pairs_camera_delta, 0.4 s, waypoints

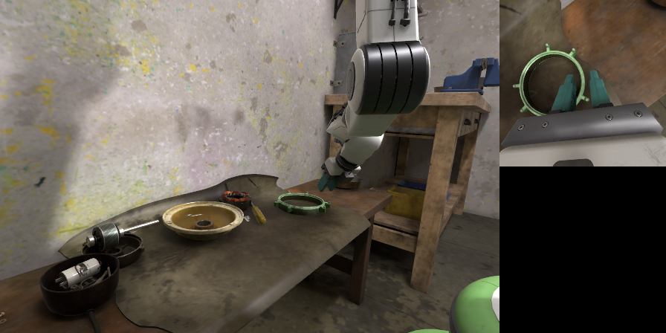R 247 63 889, -24 60 76, 94 -3 33, 26. Camera 766, 3 -98 -20

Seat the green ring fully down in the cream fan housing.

position x=-12 y=+32 z=+25
